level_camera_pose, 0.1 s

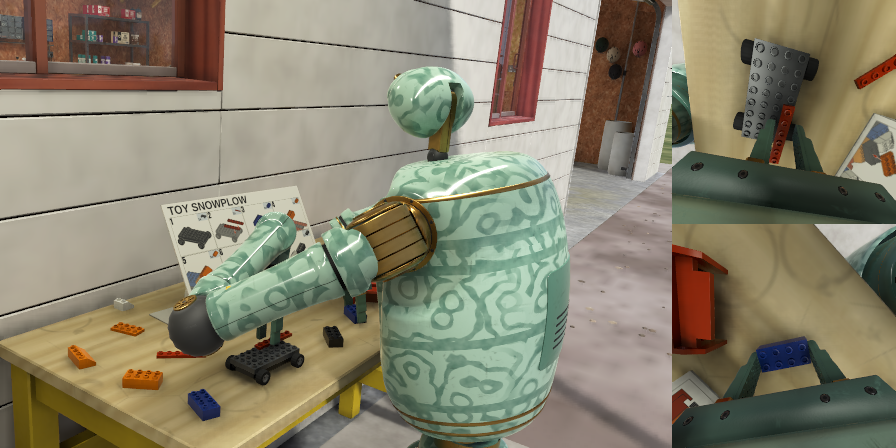R 89 573 1416, 15 99 7, 39 1 -92, 63. L -94 539 1175, -1 100 0, -81 -1 59, 26. Base. Camera 590, 2 25 97, 100 -8 0
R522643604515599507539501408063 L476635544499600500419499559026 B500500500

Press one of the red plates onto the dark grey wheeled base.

R522643604515599507539501408050 L474631544499600500421499562037
